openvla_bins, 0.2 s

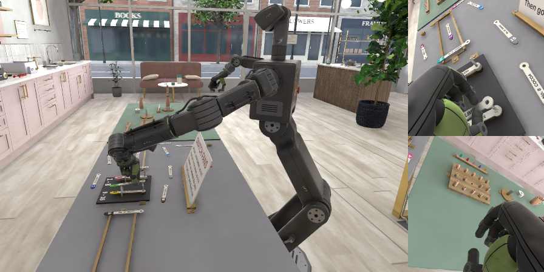R 79 -274 1734, -3 95 32, -98 -9 17, 8, tips 18 30 107, 18 63 108, 6 43 74, -10 41 66, -21 39 60. L -252 178 1044, 10 94 34, 15 32 -93, 1, tips 18 -34 106, 19 -57 108, 7 -44 67, -10 -41 60, -22 -40 54. Base. Camera 561, 2 -95 -32

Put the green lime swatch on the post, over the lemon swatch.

128 128 128 128 128 128 21 128 128 128 128 128 128 128 128 128 128 128 128 128 128 128 128 134 130 126 126 134 1 128 128 128 128 128 128 128 128 128 128 128 128 128 128 128 128 128 128
